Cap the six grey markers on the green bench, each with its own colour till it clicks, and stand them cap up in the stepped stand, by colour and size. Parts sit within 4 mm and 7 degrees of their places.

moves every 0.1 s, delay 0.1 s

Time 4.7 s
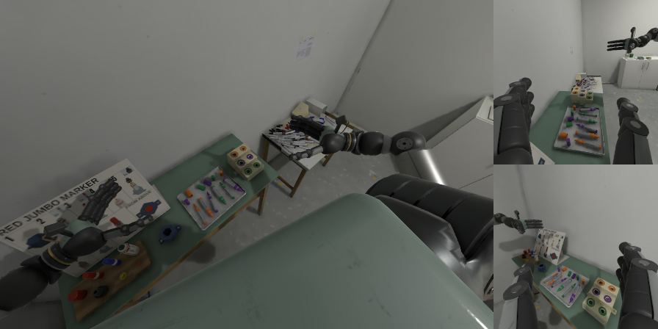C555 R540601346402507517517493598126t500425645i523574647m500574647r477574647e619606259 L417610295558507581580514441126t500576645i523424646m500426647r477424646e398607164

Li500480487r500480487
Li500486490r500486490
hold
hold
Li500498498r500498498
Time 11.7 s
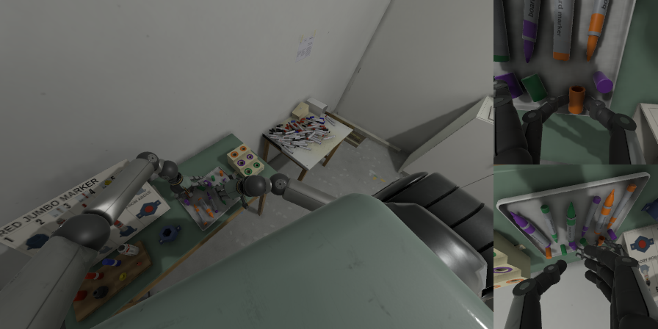C555 R474670335442575534431477431027t500477645i523521646m500521646r477521646e590626282 L425696343506600505427507432017t500519644i523402633m500485646r477402633e407601270

R508495502499499499500 L500481499i500506505r500506505
R511493504498499497500 L501475495501501500500i500507505r500507505
R513492506498500496500 L504479488503503499500i500507504r500507504
R512493505498500496500 L506483483504504497500i500504503r500504503
R508493502497500496500 L507484480505505497500i500503502r500503502e476500479
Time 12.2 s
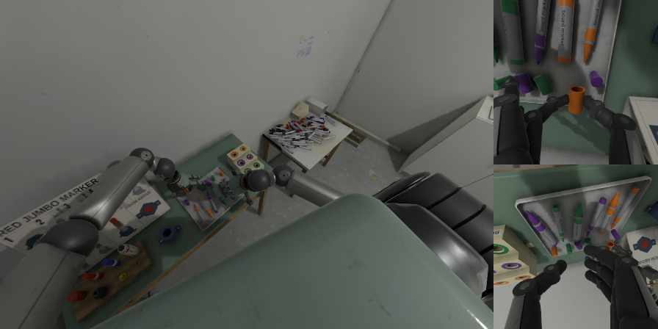C555 R480667337445578531430479432027t500477645i523521646m500521646r477521646e591624285 L427686340507599507425510434017t500519644i523412641m500485646r477412641e401601267

R503494501496500495500 L508484480506505497500i500504502r500504502e474495479
R500496500496500494500 L508484479506506496500i500501500r500501500e474494477
R498497499497500494500 L508484477507507495500i500501500r500501500e474496474
R496497497497499495500 L509484476508508495500i500503501r500503501
R494498495496499495500 L510484475509508496500
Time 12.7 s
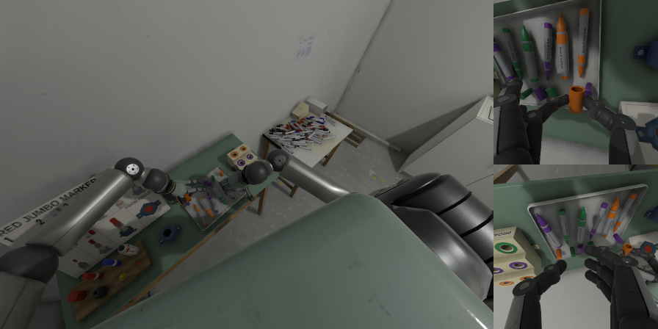C555 R481665338453584526429481432027t500477645i523521646m500521646r477521646e585624294 L431677329515597519419523445017t500519644i523415642m500485646r477415642e387600253

R491498494496500494500e473498522 L510483474511509496500i500505502r500505502
R490499494497500494500e474496523 L510483472512510495500i500505502r500505502e482503455
R490500495497500495500e478495521 L510482471514511495500e484502449
R491501495497500496500e483493520 L511483470515511495500
R491500495498499497500e487490521 L511483471516511496500
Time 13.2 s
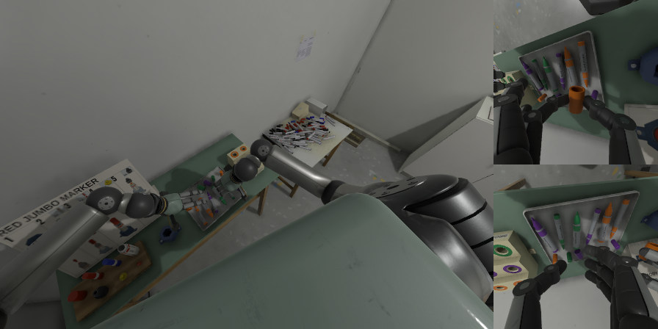C555 R476665336461590520427484433027t500477645i523521646m500521646r477521646e574623304 L437668315527589536414539469017t500519644i523422645m500485646r477422645e377601230

R492501494498499497500e489489522 L511484472517510497500
R492501495498500498500e489488521 L511485474517510497500
R491502495498500498500e488487519 L510486476517510497500
R490502494498500497500e486488518 L508487478517509498500
R488503493498500497500e483489517 L508488479517508498500
